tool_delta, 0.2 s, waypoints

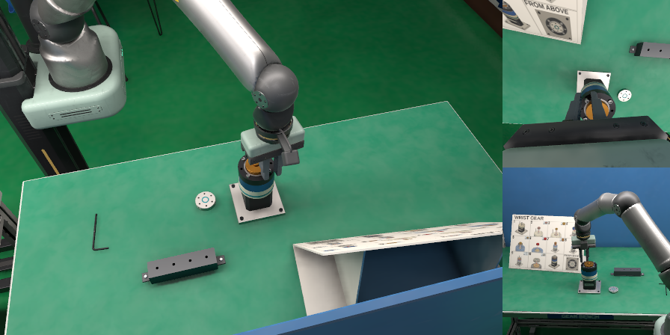R 31 681 514, 0 100 0, -92 0 -39, 17. Camera 827, -1 79 61, 100 2 0

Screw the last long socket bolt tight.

R499497500500500455505
